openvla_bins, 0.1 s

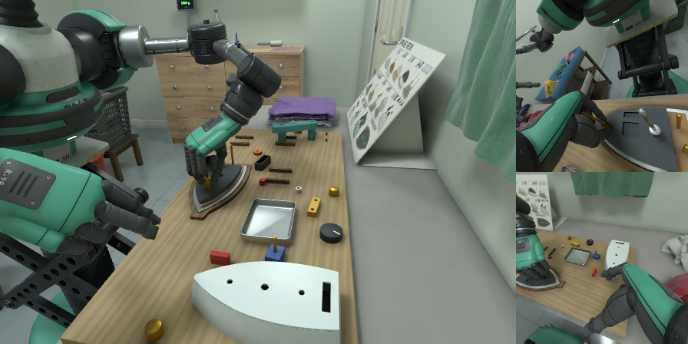R -183 51 362, -1 42 91, 97 23 -10, 96, tips 15 -9 124, 23 102 126, 7 103 125, -10 40 66, -21 39 60. L -102 11 604, -1 87 49, 93 -17 33, 3, tips 15 -34 124, 15 -60 126, 6 -44 74, -10 -40 66, -22 -39 60. Base. Camera 364, -4 -88 -48

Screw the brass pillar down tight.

128 128 128 128 128 128 255 128 128 128 128 128 128 128 128 128 128 128 128 128 128 128 127 128 128 128 140 135 0 130 118 122 130 137 121 128 128 127 128 128 127 129 128 127 128 128 128
